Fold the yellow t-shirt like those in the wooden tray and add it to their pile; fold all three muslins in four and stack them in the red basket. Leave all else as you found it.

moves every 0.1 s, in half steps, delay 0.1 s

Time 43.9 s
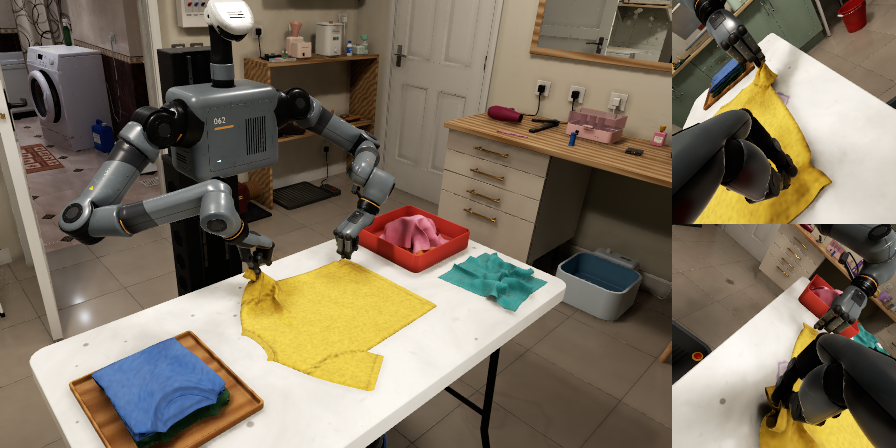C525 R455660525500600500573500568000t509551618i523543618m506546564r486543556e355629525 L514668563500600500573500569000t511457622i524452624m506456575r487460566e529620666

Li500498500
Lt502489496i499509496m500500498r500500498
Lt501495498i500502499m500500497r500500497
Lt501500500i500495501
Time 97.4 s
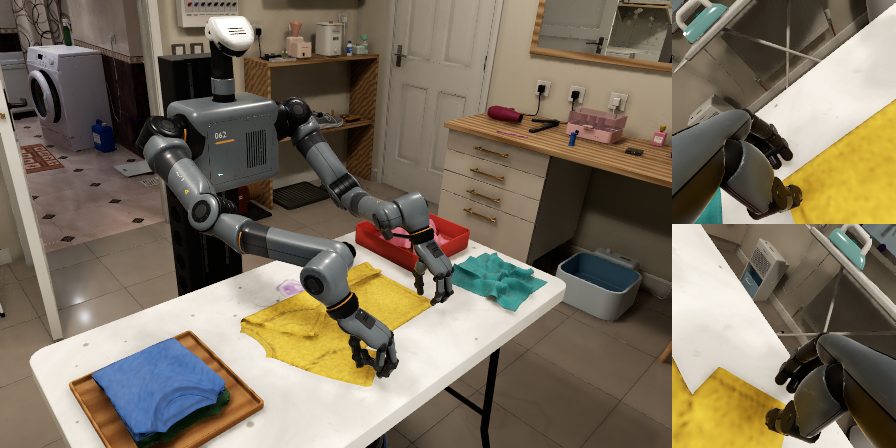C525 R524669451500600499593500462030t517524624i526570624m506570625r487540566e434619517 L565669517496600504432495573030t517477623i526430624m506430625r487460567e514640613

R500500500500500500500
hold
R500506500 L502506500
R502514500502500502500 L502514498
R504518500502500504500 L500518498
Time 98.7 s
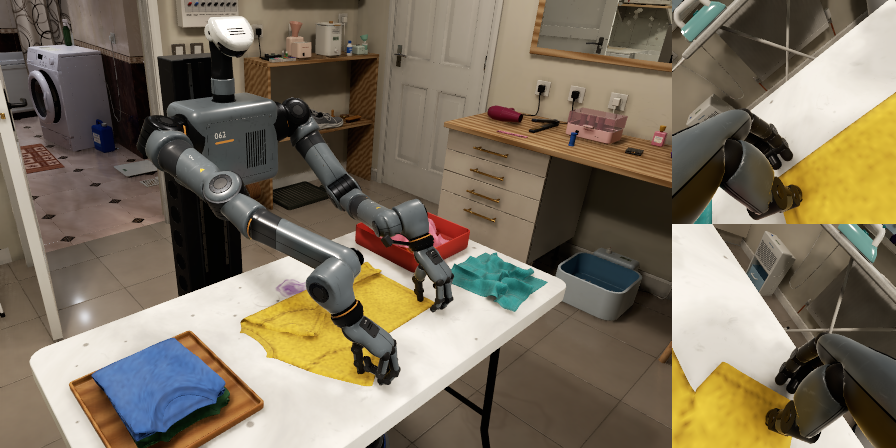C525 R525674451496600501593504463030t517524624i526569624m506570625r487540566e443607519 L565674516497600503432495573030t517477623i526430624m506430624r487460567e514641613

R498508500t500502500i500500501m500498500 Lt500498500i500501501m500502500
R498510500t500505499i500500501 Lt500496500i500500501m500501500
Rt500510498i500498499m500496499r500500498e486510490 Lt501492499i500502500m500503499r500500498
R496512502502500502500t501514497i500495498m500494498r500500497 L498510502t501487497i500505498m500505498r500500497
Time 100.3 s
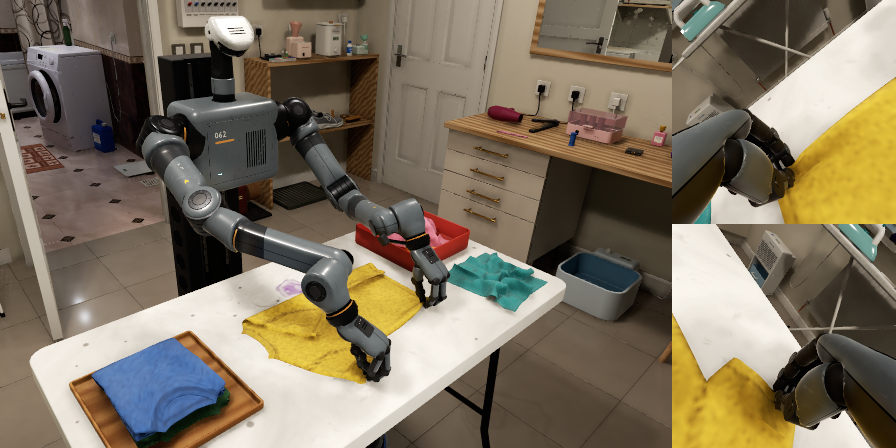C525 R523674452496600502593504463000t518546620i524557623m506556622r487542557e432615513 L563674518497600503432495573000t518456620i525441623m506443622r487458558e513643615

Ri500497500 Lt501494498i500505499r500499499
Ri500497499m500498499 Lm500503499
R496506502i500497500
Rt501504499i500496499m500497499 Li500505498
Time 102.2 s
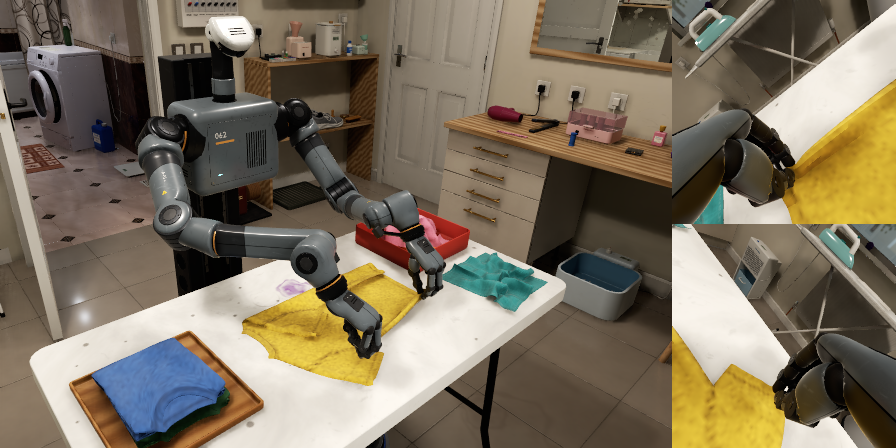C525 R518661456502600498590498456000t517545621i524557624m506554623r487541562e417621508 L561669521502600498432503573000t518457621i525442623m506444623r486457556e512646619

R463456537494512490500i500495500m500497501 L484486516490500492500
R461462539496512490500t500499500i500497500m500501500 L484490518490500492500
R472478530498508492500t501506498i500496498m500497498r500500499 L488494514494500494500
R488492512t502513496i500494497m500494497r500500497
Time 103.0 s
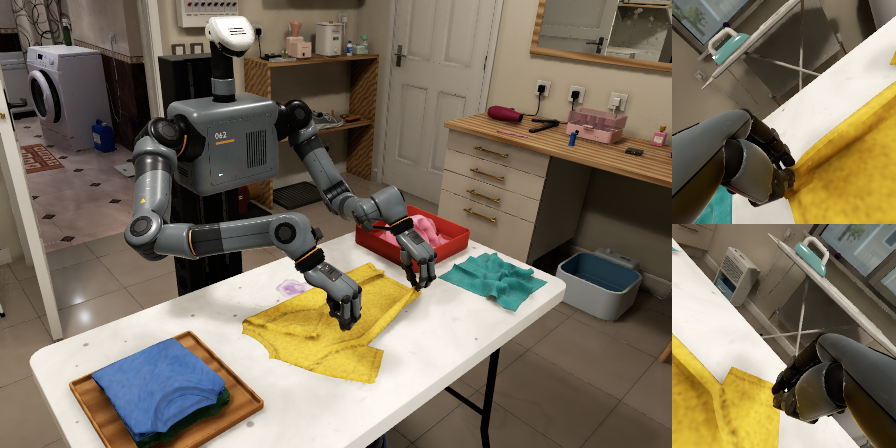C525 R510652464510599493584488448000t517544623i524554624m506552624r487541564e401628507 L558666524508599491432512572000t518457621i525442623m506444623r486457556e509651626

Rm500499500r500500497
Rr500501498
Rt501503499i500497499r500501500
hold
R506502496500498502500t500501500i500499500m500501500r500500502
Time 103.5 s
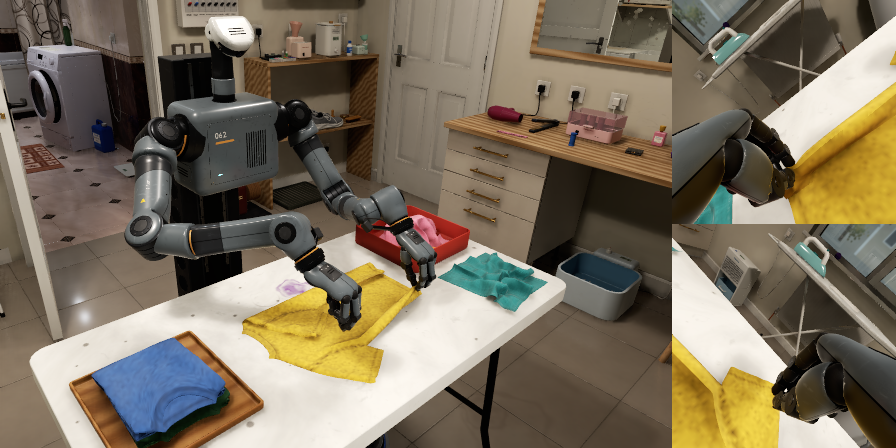C525 R510652464510599494584488448000t517543623i524554625m506552624r487541560e401628507 L558666524508599491432512572000t518457621i525442623m506444623r486457556e509651626

R514506490502494502500t500498500r500499504
R518510488502492504500t500491500i501506500m500508500r500499505
R518512488502492504500t500496500i500500499m500502500r500499504
R518512488502492504500t500493500i501505500m500506500
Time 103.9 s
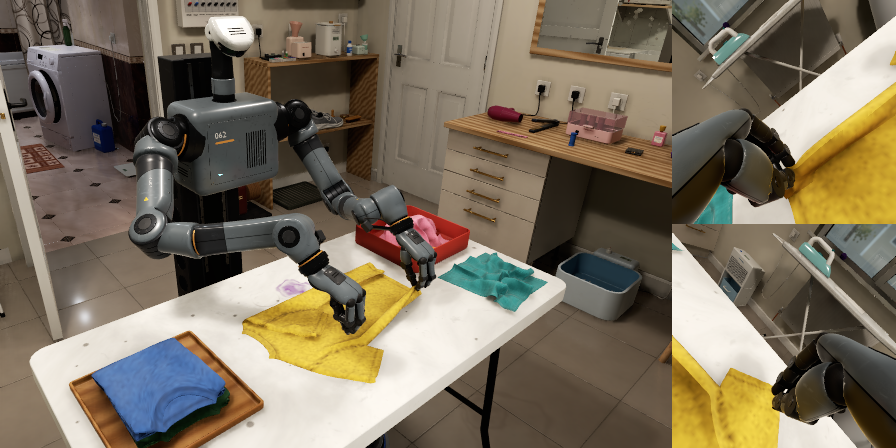C525 R512654463508600495587490451000t517541623i524555625m506554624r487540564e404626506 L558666524509599491432512572000t518457621i525442623m506444623r486457556e509651626

R516514488502492504500t500497500i500502500m500502500r500500501
R516514488502492504500t500492500i501508500m500508500
R516514488502492504500t500498500i500502500m500502500
R514514488502492504500t500494500i501506500m500506500
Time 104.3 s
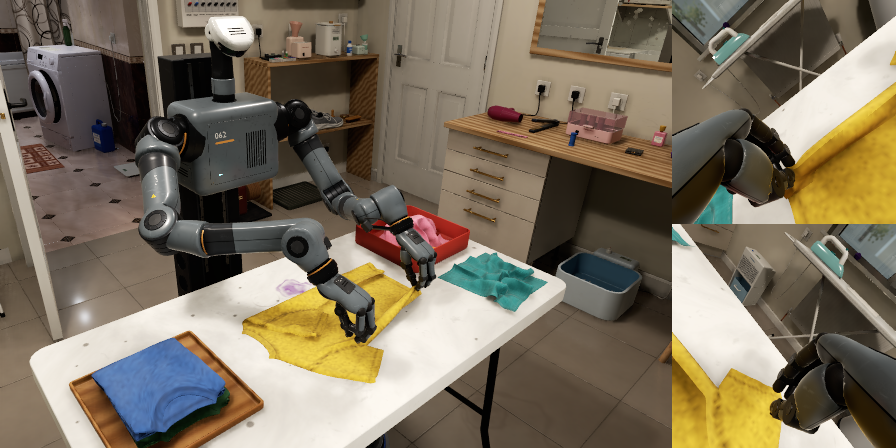C525 R516657460505600497590494456010t517534623i525560625m506560624r487540567e410624506 L558666524509599491432512572000t518457621i525442623m506444623r486457556e509651626

R514514490502492502500t500490500i501510500m500510500
R512516490502492502500t500488500i501512500m500512500
R512518490500494504500
R512520490500496504500
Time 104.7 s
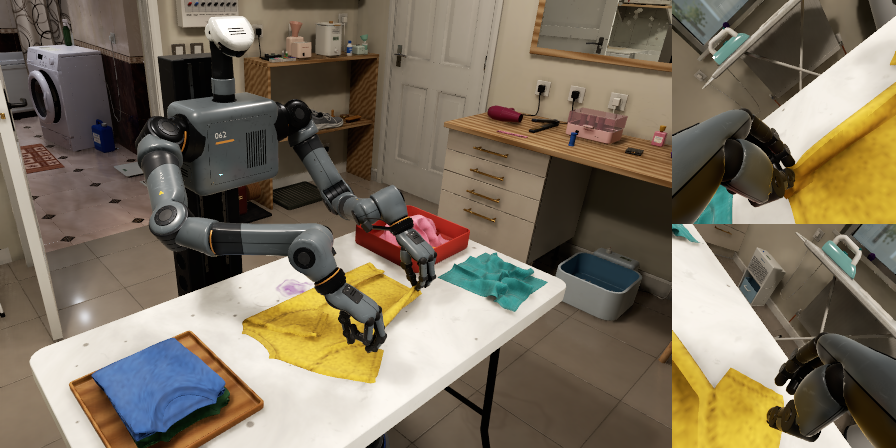C525 R519660458503600499592497462030t517524623i526570625m506570624r487540567e415621507 L558666524509599491432512572000t518457621i525442623m506444623r486457556e509651626

R512518490502496504500i500501500
R512522492502496504500
R512522490500496504500
R510522490500496504500
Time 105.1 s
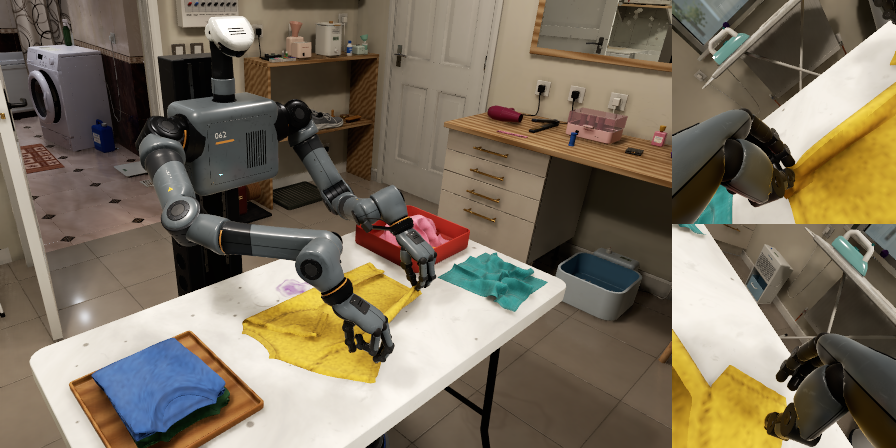C525 R522665456500600500594500465038t517520623i526574625m506574624r487540567e422619509 L558666524509599491432512572000t518457621i525442623m506444623r486457556e509651626

R508520492502496504500
R506514496
hold
hold
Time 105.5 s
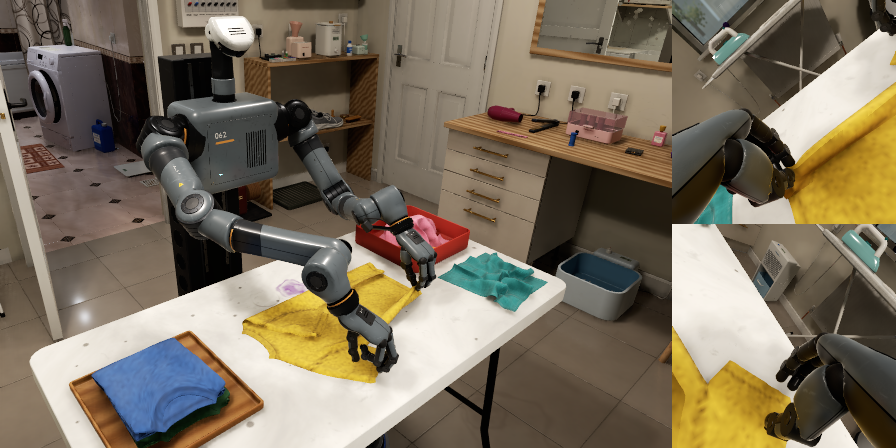C525 R523669455497600502594503467038t517520623i526574625m506574624r487540567e429616511 L558666524509599491432512572000t518457621i525442623m506444623r486457556e509651626

hold
hold
R502508500
R506514500500498502500
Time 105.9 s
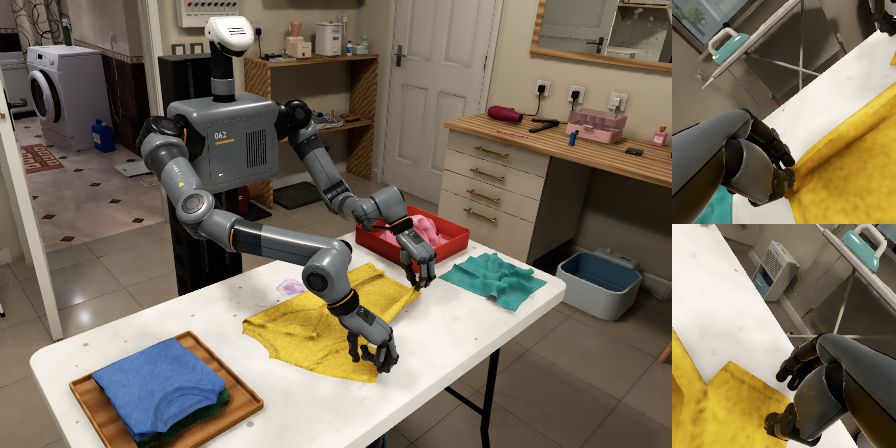C525 R523669454497600501594503467038t517520623i526574625m506574624r487540567e429616511 L558666524509599491432512572000t518457621i525442623m506444623r486457556e509651626

R506516502
R506514502
R506512502
R506510500
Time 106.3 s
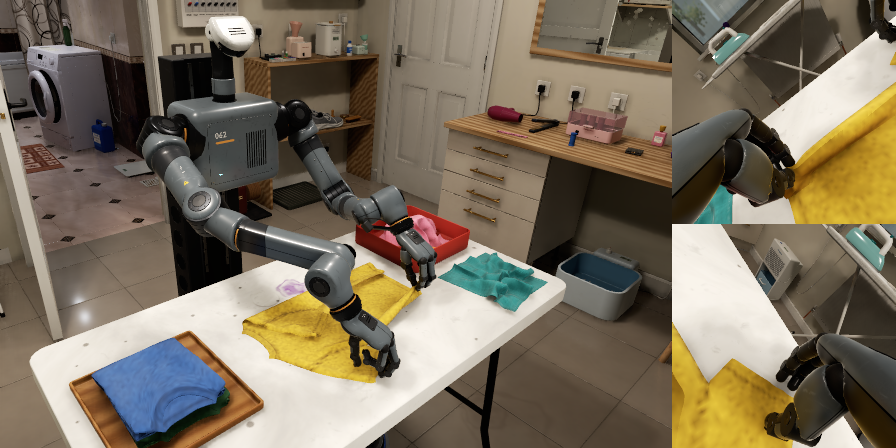C525 R524672455496600501595504468038t517520623i526574625m506574624r487540567e432615513 L558666524508599491432512572000t518457621i525442623m506444623r486457556e509651626

R502508500500502502500
R502506500
hold
hold
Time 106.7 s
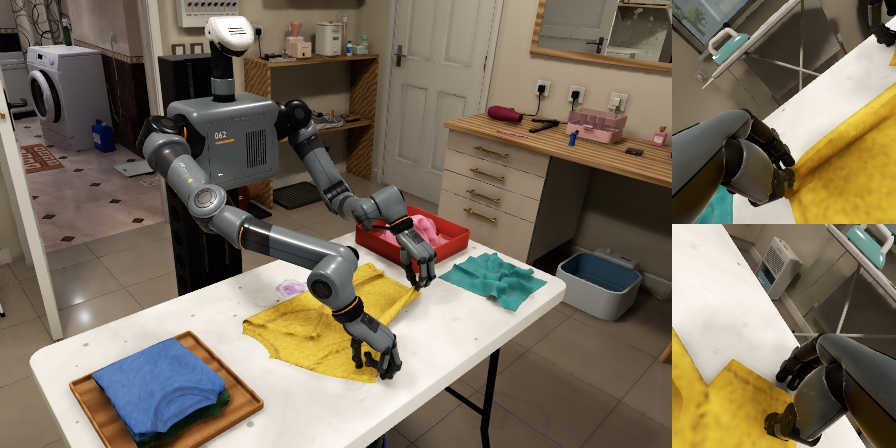C525 R525673455496600501594505467038t517520623i526573624m506574624r487540567e435614515 L558666525509599491432512572000t518457621i525442623m506444623r486457556e509651626

hold
Rt500502500i500501500
R498506502t501508499i500498500m500497500r500500499
Rt501514498i500494500m500494499r500500497
Rt502518496i499492499m500492498
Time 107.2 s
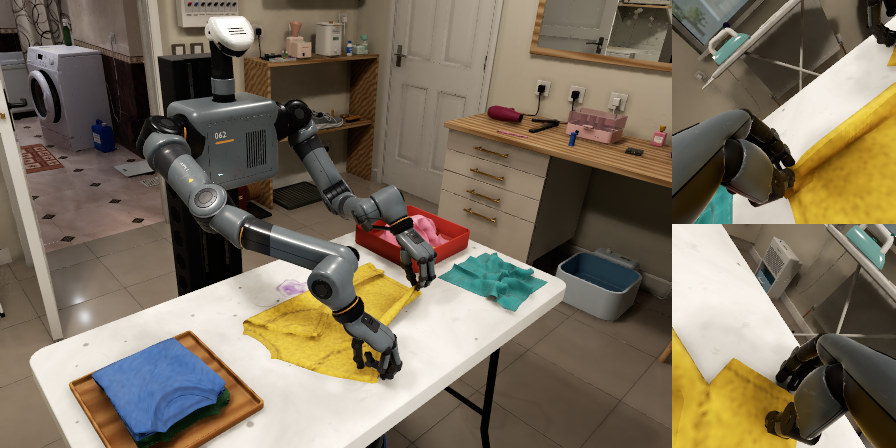C525 R526674455496600501594504467033t517524623i526572624m506573624r487540566e435614515 L558666524509599491432512572000t518457621i525442623m506444623r486457556e509651626

R496506500i499492499m500493498r500500497
R494506500t501510498i499492499m500493499r500500497
R494504500t500506499m500495499r500500497
R494504502t500505499i500495499m500495499r500500497
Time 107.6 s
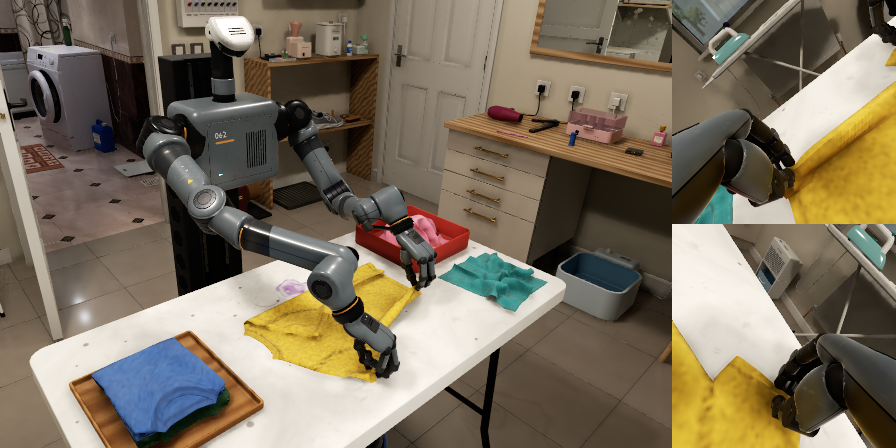C525 R525674455496600501594505468007t519540620i525563623m506564622r487540562e434614515 L558666525508599491432512572000t518457621i525442623m506444623r486457556e509651626

R494504502t500505499i500495499m500495499r500500497
R492504502
R492502502t500504499i500496499m500497500r500501498
R492502500t500504499i500495499m500497500r500501498
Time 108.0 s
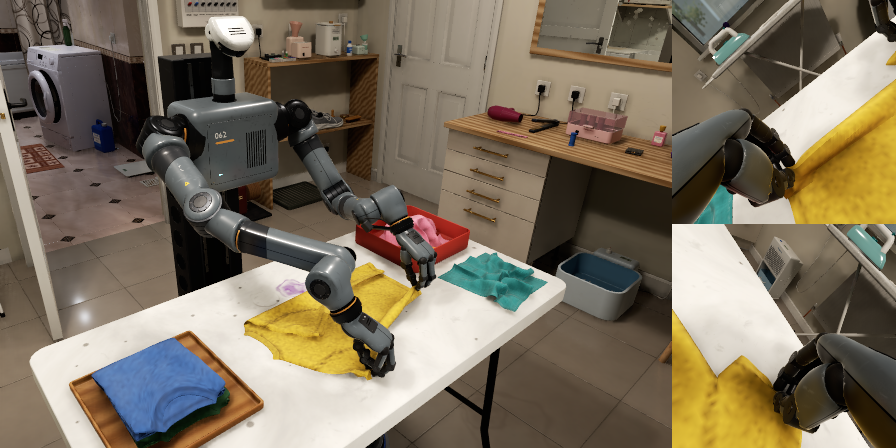C525 R524674455496600501594505468000t518544619i525559623m506558621r487540559e432616514 L558666525508599491432512572000t518457621i525442623m506444623r486457556e509651626

R494502500t500505499m500497500
R494502502i500495499r500501499
R494504502t501506498i499494498m500497499
R494504502t501506498i499493499r500501499
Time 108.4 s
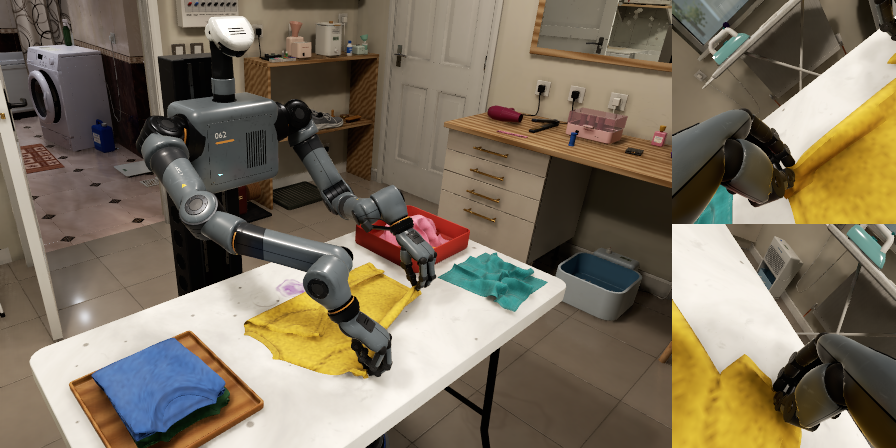C525 R523674456496600501594505467000t518544620i525559623m506556622r487542557e430617513 L558666525508599491432512572000t518457621i525442623m506444623r486457556e509651626

hold
Rm500497499
Rt501507497i499493497
Rt501508497m500497499
hold
R496504500m500497499
hold
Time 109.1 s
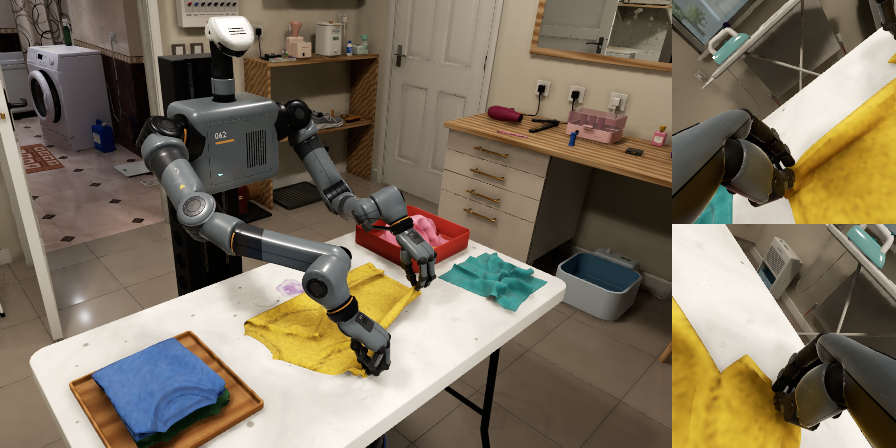C525 R523674456496600501594505467000t518544620i524558623m506555622r486542556e429618512 L558666524508599491432512572000t518457621i525442623m506444623r486457556e509651626

hold
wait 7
Ri500495499
hold
R498494502
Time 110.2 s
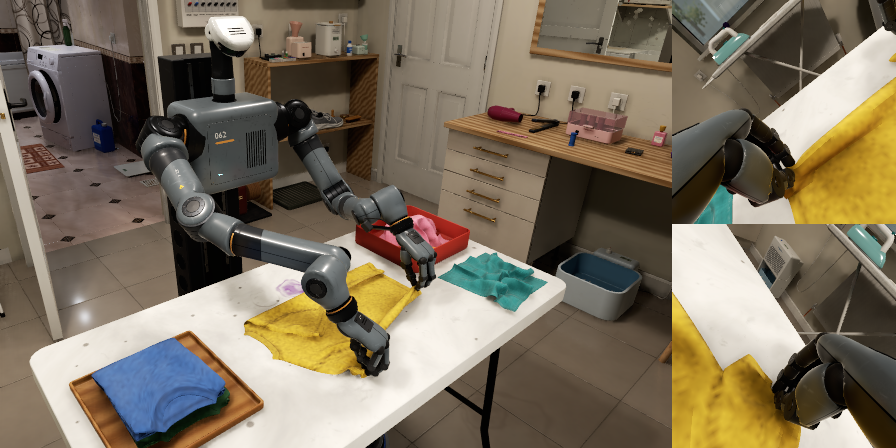C525 R522674456495600501594505467000t518546620i524555623m506555622r486542556e428618512 L558666524509599491432512572000t518457621i525442623m506444623r486457556e509651626

R496484502500504498500m500496499
R494474504498506496500i500495498 L498500502498500498500
R492468508498506494500 L496498504
R490468510498506496500t501507497i500494498
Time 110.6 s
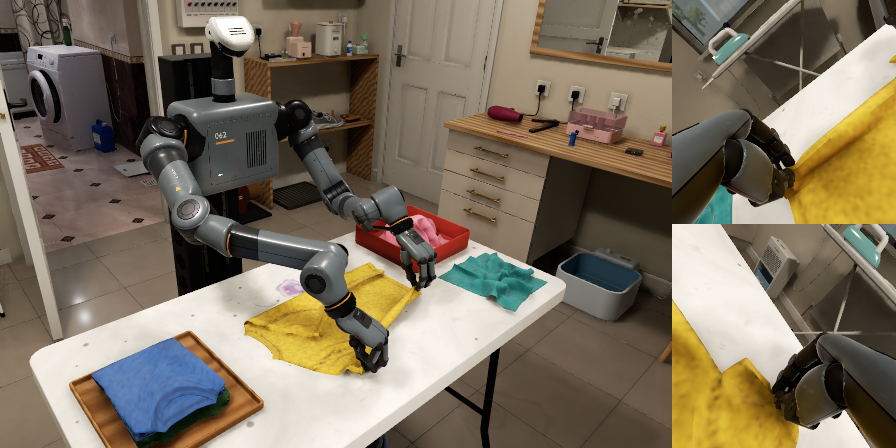C525 R522671456497600501594503465000t518546620i524555623m506554622r486542556e425619511 L558666524509599491432513572000t518457621i525442623m506444623r486457556e509651627

R490468510498506496500 L498500504498500500500
R486468514498508494500 L498500504498500498500
R480466520498510492500m500496498e448514487 L496498504496500496500
R474462526496512490500 L494496504496500496500
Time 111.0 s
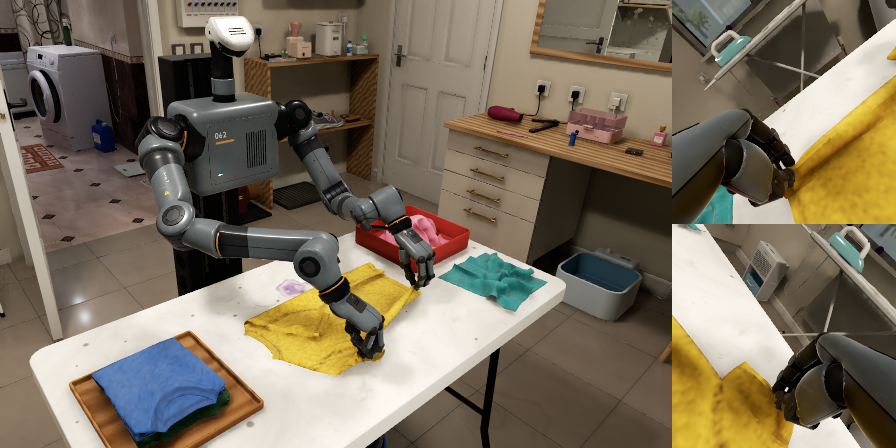C525 R520664458501600499592499460000t517546620i524555623m506554622r486542556e417623508 L558666525510599490432514572000t518457621i525442623m506444623r486457556e508652628

R470462530494514488500 L494498504496500496500
R467466533494514488500 L494500506496500496500
R465472533496514490500 L494500506494500496500
R465478535496514492500 L494498508494500496500
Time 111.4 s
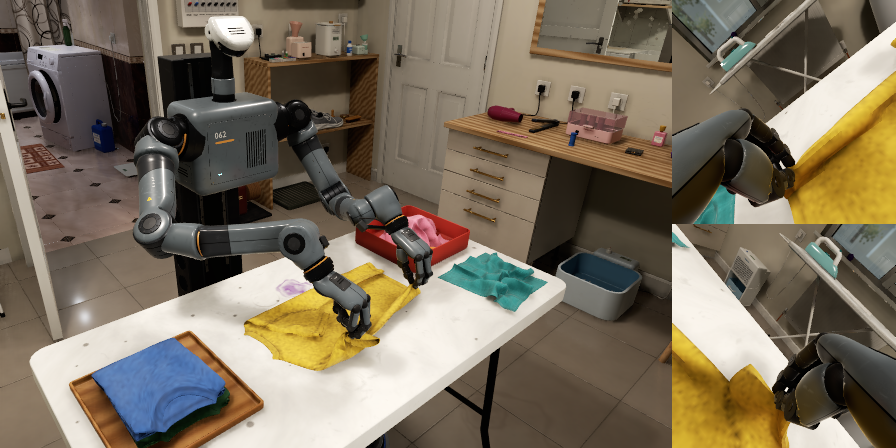C525 R513656464509599494587489452000t517546620i524555623m506554622r486542556e404627507 L556665526513598487433519572000t518457621i525442623m506444623r486457556e507653630

R465484535494514490500 L494498510494500494500
R467490535492516490500 L492498510494500494500
R467494535492516492500 L490500512492500494500
R465494535494514492500 L488500512492500494500
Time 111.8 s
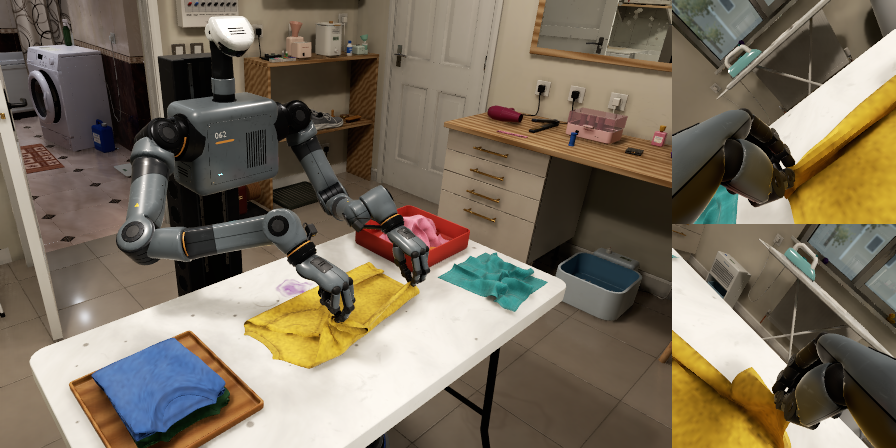C525 R506652472516598488580480443000t517546620i524555624m506554622r486542556e393633509 L555665528517597482434525571000t518457621i525442623m506444623r486457556e505655634

R465496537494514490500 L488500514494500494500
R463500537492516492500 L488500514494500494500
R463508539492516492500e464524523 L488504512492500492500
R463514541492516494500 L488506514490500492500
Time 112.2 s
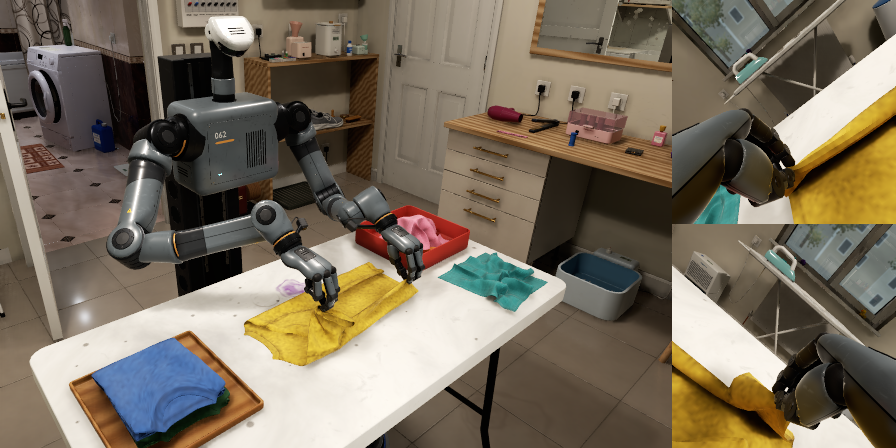C525 R499651479521596481571472436000t517546620i524555624m506554622r486542556e385640514 L553665530521595477435531569000t518457621i525442623m506444623r486457556e502657639

R463520541494514494500 L488508514490500492500
R465524539494514494500 L488508514490500492500
R469528536492516494500 L488508512490500492500
R474526532492514494500 L490508510492500492500
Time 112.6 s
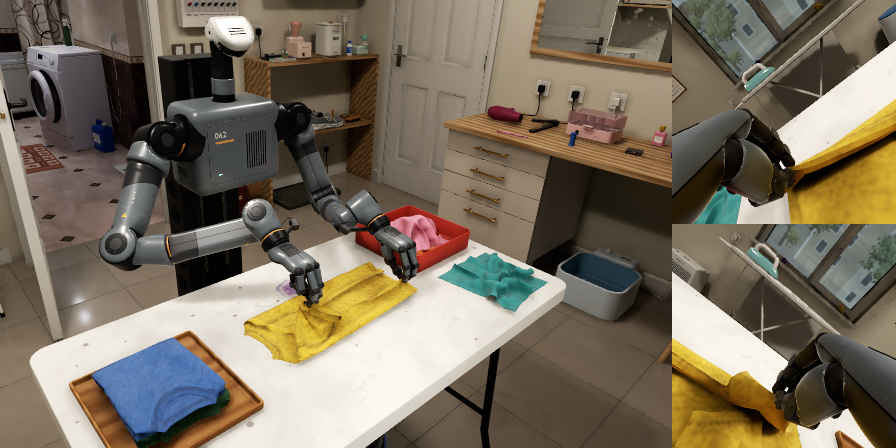C525 R491655488524593473562464430000t517546620i524555624m506554622r486542556e378645521 L550666533527592471437540567000t518457621i525442623m506444623r486457556e497660645

R478524528494510496500 L492508510494500494500
R480524524496508496500 L492508508494500494500
R480526520496508498500 L492510508494500494500
R482528520496508498500 L492510508494500494500
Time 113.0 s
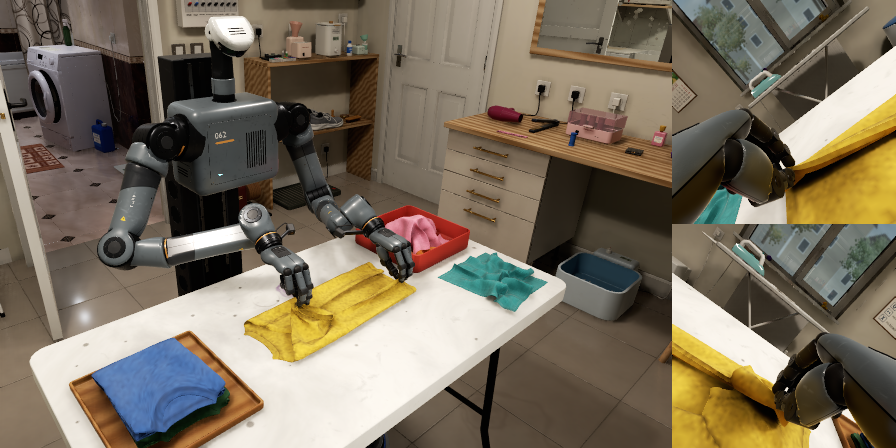C525 R486660494525591467554458427000t517546620i524555624m506554622r486542556e373650528 L549667535532588466440547564000t518457621i525442623m506444623r486457556e492662649

R486526518496508496500 L494510506494500494500
R488526516494508496500e490508516 L496510506494500496500
R490528512494508498500e492506514 L496510506494500496500
R492522506496506498500e496506512 L498506504496500496500
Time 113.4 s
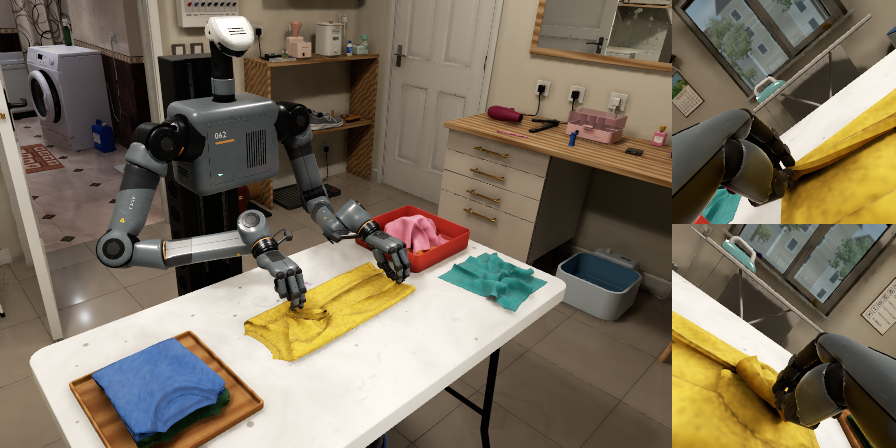C525 R482666497525589462548454425000t517546620i524555624m506554622r486542556e370652532 L547669536536585462442552562000t518457621i525442623m506444623r486457556e488663652

Re498502506
L500502500
hold
R500500500
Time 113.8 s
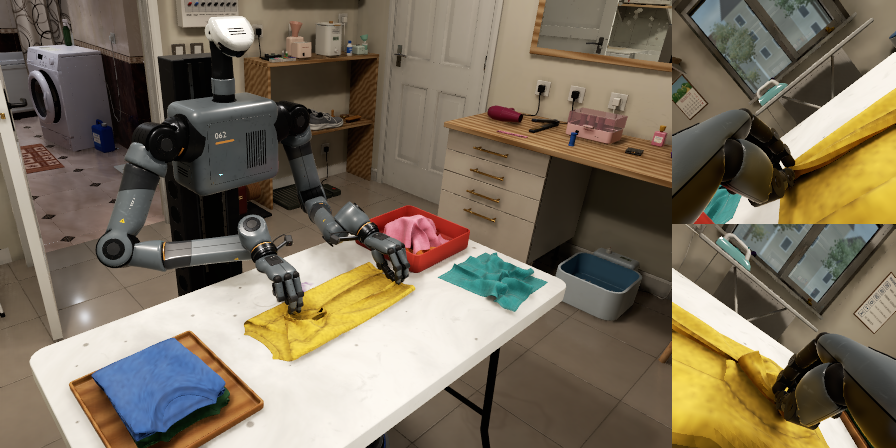C525 R481669498525588460546453425000t517546620i524555624m506554622r486542556e369653534 L547670537537584461443554561000t518457621i525442623m506444623r486457556e487663653

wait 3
R500500502
R494500506 L498500502
R488502508 L496500504
R488502508 L494500506
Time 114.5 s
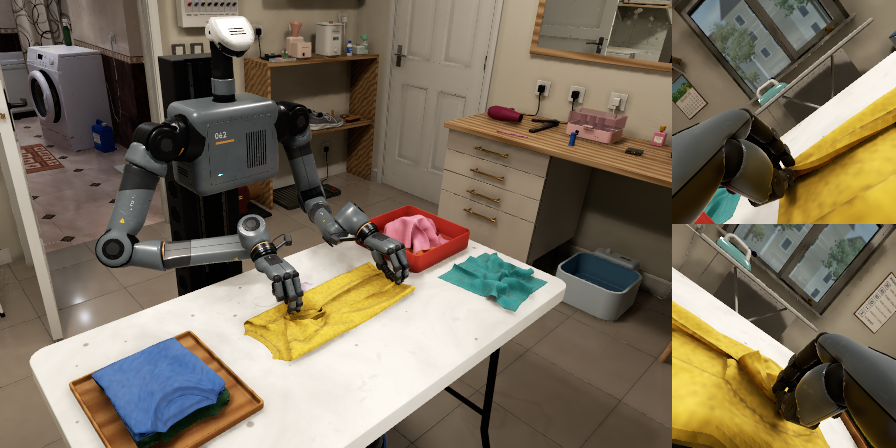C525 R481669499525588460546453425000t517546620i524555624m506554622r486542556e368653534 L547671537537584461442554561000t518457621i525442623m506444623r486457556e487663653

R490502510t501506498m500497499 L494500506
R492500508t501504499i500496498m500498499 L496500506
R494500506t501502500i500496499m500499500 L496500504
R496498504t500499500i500498499m500501500r500499502 L496498504t500497499i500504499m500501499r500501502
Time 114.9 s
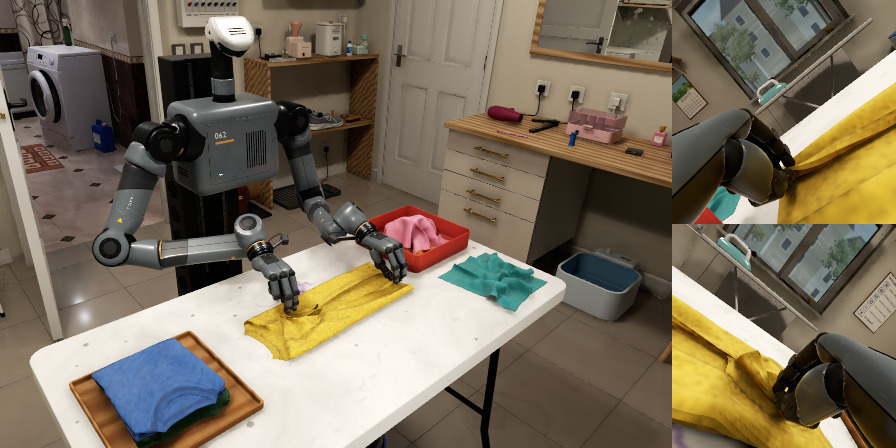C525 R479669500525588460546453425000t517546620i524555623m506554623r486542556e366653535 L546671538537584461442554561000t518457621i525442623m506444623r486457556e486663655

R498498504t500493502i500502500m500504501r500499505 L496498504t499506502i500499501m500497501r500501505
R498498504t500487503i501506501m500508502r500499507 L496498504t499511503i500497501m500494502r500503507
R498498504t500489503m500506502r500500507 L496498504t499512503i500496501m500494502r500502507
R498496504t500489502i501507501m500507501r500499505 L496498504t500510502i501494501m500494501r500501505
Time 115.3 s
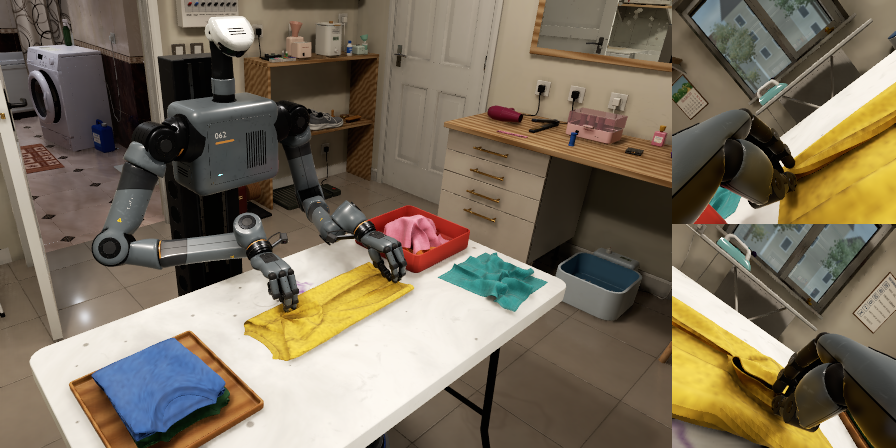C525 R478669501525588460546453425006t517537623i525559624m506559624r487541562e365653536 L545670539537584461443554561007t517463623i525440624m506440624r487460562e485663655

R498496506t500496500i500503500m500503500r500499504 L496498504t500504500i500498500m500498500r500500503
R496496506t500494500i501505500m500506500 L496498504t500505500i500495500m500495500
R496498506 L496498506
R494498510502502502500 L494498508502500502500
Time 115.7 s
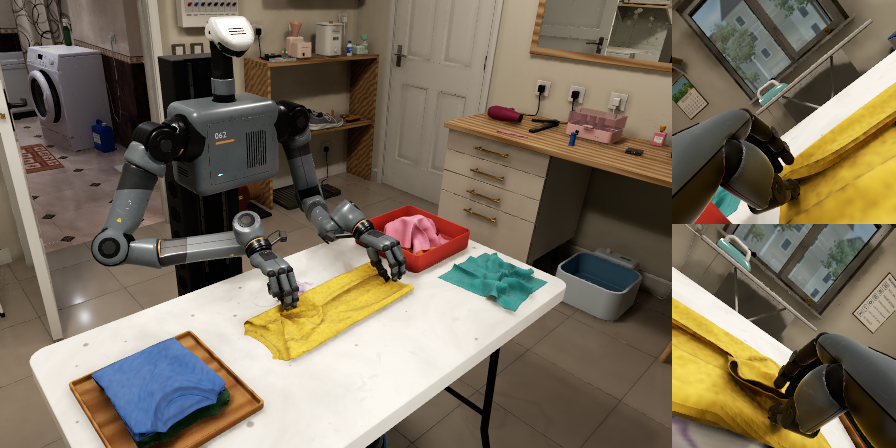C525 R477668502525588460546453425020t517529623i525565625m506565624r487540567e365653536 L544670540537584461443554561020t517471624i525435625m506435625r487460566e484663656

R492498514504500502500t500498500i500502500 L490498510504500504500t500502500
R490498516504500502500m500501500 L488498514506500506500
R486498518504500502500t500499500 L486498516506500506500m500499500
R486498520504500502500t500499500 L486498516506500504500t500501500e508496514
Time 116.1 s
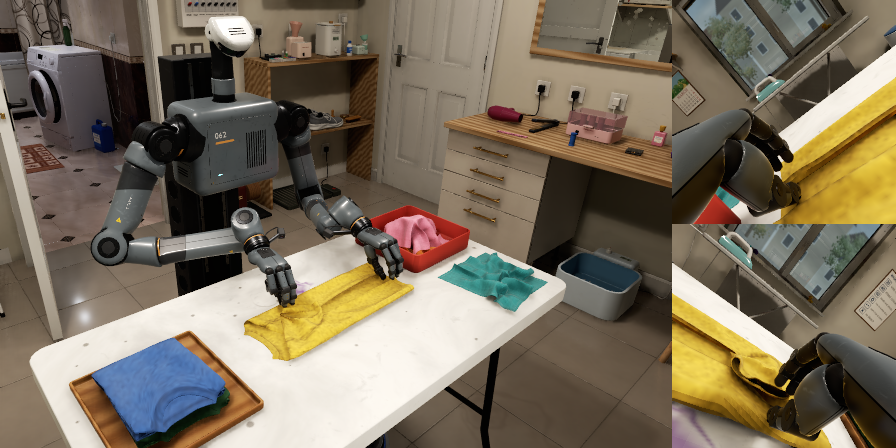C525 R475668505523589462546455424024t517527623i525567625m506567625r487540567e364653537 L542670542534586463441550563024t517473624i525433625m506433625r487460566e484663658

R486498520504500504500t500499500i500501500 L484498516506500506500i500499500e506496514
R488498516504500504500 L484498516506500506500
R492496512506500502500t500498500i500502500m500502500 L486498516508500506500t500502500i500498500m500499500
R494492508510494506500i500501500 L488492514510504506500
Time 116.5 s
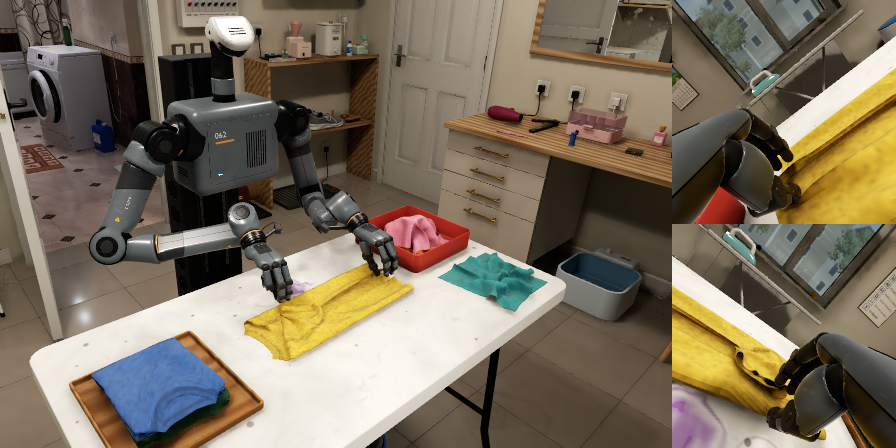C525 R472667509521591465547459422026t517526623i525568625m506568625r487540567e362653539 L538669546531589467439545565026t517474624i525432625m506432625r487460566e485662660

R494486504512488510500t500498500i500502500m500502500e498488480 L490486512512508508500t500502500i500498500m500498500
R496478500514486512500e500486474 L492478512514508510500
R496470500514486512500t500498500i500502500m500502500e506488474 L492470512516508510500t500502500i500498500m500498500
R496462500516486510500t500498500e512490474 L490462512514510508500
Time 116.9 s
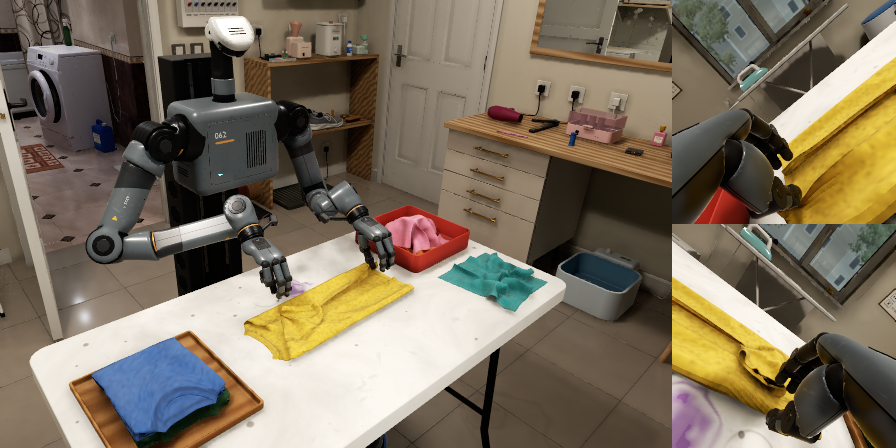C525 R471664510517595475556469423030t517524623i526570625m506570625r487540567e362651536 L536666549524594474440535571030t516476624i526430625m506430625r487460566e489661661

R496456498516488510500t500497500i500502500m500502500e516490472 L490458512514510508500t500502500m500498500
R496452496514486512500 L492454512514508508500t500502500i500499500
R496452496512486512500m500501500 L494454510514508508500i500499500
R498470498508492508500 L496472506510506506500
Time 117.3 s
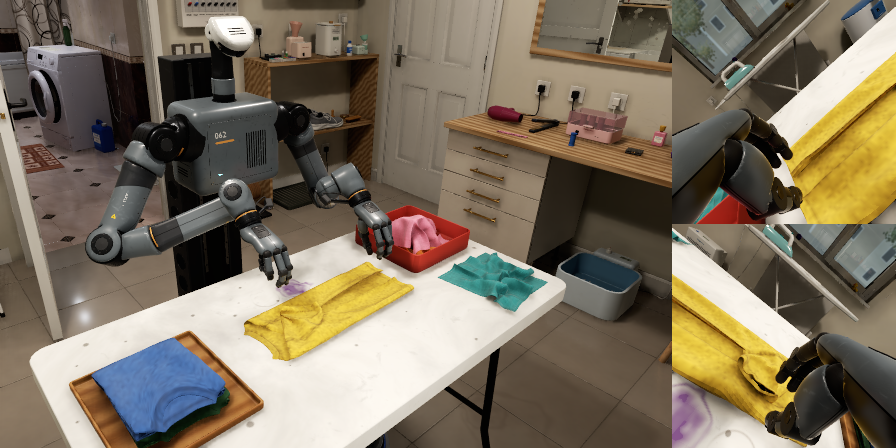C525 R470655510511598487566483427035t517521623i526572625m506572625r487540567e365649530 L534657552516597482443524578034t516478624i526428625m506428625r487460566e496659658

R500488500504498502500
L500498502
hold
R500502498500498500500i500501500m500501500 L498498498500502500500t500501500i500499500m500499500
